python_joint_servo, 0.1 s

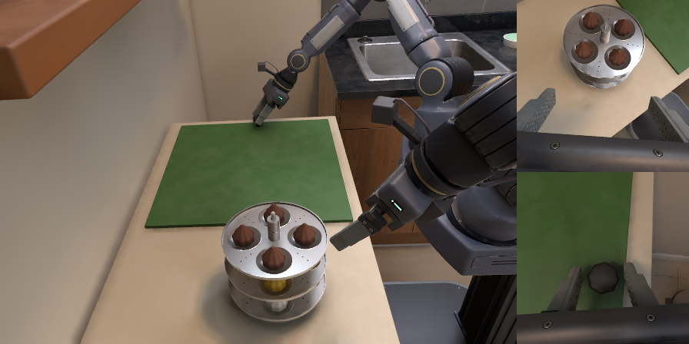R joints 51 36 29 100 -29 10 -24, 556 -396 43, 61 12 -78, 18 -98 0, 49. L joints 20 -8 -12 102 17 66 -82, 382 369 283, 44 -36 -82, -64 -77 0, 110. Torso joints 534. Base. Camera 496 783 659, 5 -81 -58, -100 -2 -6
right.servo_j([0.893, 0.636, 0.500, 1.741, -0.498, 0.175, -0.420])
right.gripper.move(0.049)
left.servo_j([0.355, -0.131, -0.213, 1.772, 0.294, 1.154, -1.424])
left.gripper.move(0.110)
torso.move(0.534)
base.move(0.000, 0.000, 0.000)

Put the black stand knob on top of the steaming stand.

right.servo_j([0.888, 0.650, 0.486, 1.741, -0.504, 0.158, -0.420])
